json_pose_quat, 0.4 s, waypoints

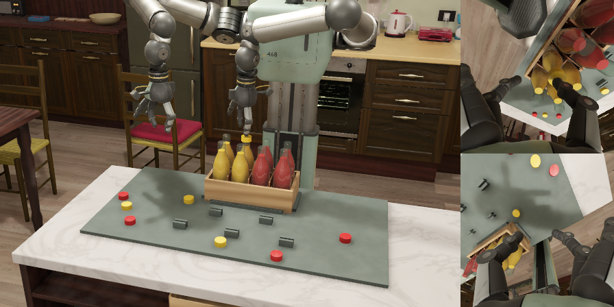R 481 -344 260, 0 0 -100, -52 -86 0, 48, tips 0 -33 145, 23 102 129, 0 33 147, -23 101 131. L 351 -105 233, -5 -4 -100, 88 47 -6, 52, tips 0 35 145, 23 -102 129, 0 -34 147, -23 -102 129. Base. Camera 1870 228 824, -89 -22 -41, -25 97 1
{"right": {"position": [0.481, -0.344, 0.260], "rotation": [0.000, 0.963, -0.269, -0.002], "gripper": 0.048, "thumb": [0.000, -0.033, 0.145], "index": [0.023, 0.102, 0.129], "middle": [0.000, 0.033, 0.147], "ring": [-0.023, 0.101, 0.131]}, "left": {"position": [0.351, -0.105, 0.233], "rotation": [0.012, -0.512, -0.858, 0.031], "gripper": 0.052, "thumb": [0.000, 0.035, 0.145], "index": [0.023, -0.102, 0.129], "middle": [0.000, -0.034, 0.147], "ring": [-0.023, -0.102, 0.129]}, "base": [0.000, 0.000, 0.000]}

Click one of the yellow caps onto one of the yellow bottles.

{"right": {"position": [0.505, -0.382, 0.192], "rotation": [0.005, 0.976, -0.218, -0.004], "gripper": 0.052, "thumb": [0.000, -0.036, 0.145], "index": [0.023, 0.102, 0.130], "middle": [0.000, 0.035, 0.147], "ring": [-0.023, 0.103, 0.129]}, "left": {"position": [0.350, -0.104, 0.251], "rotation": [0.027, -0.514, -0.856, 0.053], "gripper": 0.055, "thumb": [0.000, 0.038, 0.148], "index": [0.023, -0.102, 0.130], "middle": [0.000, -0.034, 0.146], "ring": [-0.023, -0.103, 0.130]}}
